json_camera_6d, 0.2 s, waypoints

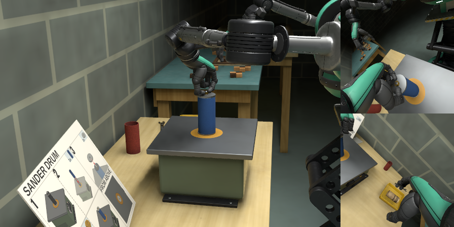R 236 -206 1613, 4 95 30, -100 2 8, 76, tips 15 1 125, 24 92 126, 6 92 125, -10 40 66, -22 39 59. L 107 -55 1325, 4 96 28, -61 25 -76, 11, tips 17 -28 106, 17 -65 108, 6 -44 74, -10 -40 66, -22 -40 59. Base. Camera 633, -4 -95 -30
{"right": {"position": [0.236, -0.206, 1.613], "rotation": [-0.068, 0.306, -0.950, -0.997, 0.022, 0.078], "gripper": 0.076, "thumb": [0.015, 0.001, 0.125], "index": [0.024, 0.092, 0.126], "middle": [0.006, 0.092, 0.125], "ring": [-0.010, 0.040, 0.066], "little": [-0.022, 0.039, 0.059]}, "left": {"position": [0.107, -0.055, 1.325], "rotation": [0.794, 0.142, -0.591, -0.607, 0.248, -0.755], "gripper": 0.011, "thumb": [0.017, -0.028, 0.106], "index": [0.017, -0.065, 0.108], "middle": [0.006, -0.044, 0.074], "ring": [-0.010, -0.040, 0.066], "little": [-0.022, -0.040, 0.059]}, "base": [0.000, 0.000, 0.000]}

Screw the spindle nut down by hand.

{"right": {"position": [0.236, -0.206, 1.613], "rotation": [-0.068, 0.309, -0.949, -0.997, 0.022, 0.079], "gripper": 0.076, "thumb": [0.015, 0.001, 0.125], "index": [0.024, 0.092, 0.126], "middle": [0.006, 0.093, 0.125], "ring": [-0.010, 0.041, 0.065], "little": [-0.021, 0.039, 0.058]}, "left": {"position": [0.108, -0.054, 1.324], "rotation": [0.986, 0.012, -0.165, -0.161, 0.294, -0.942], "gripper": 0.012, "thumb": [0.017, -0.027, 0.106], "index": [0.017, -0.066, 0.108], "middle": [0.006, -0.044, 0.074], "ring": [-0.010, -0.040, 0.065], "little": [-0.021, -0.039, 0.059]}, "base": [0.000, 0.000, 0.000]}
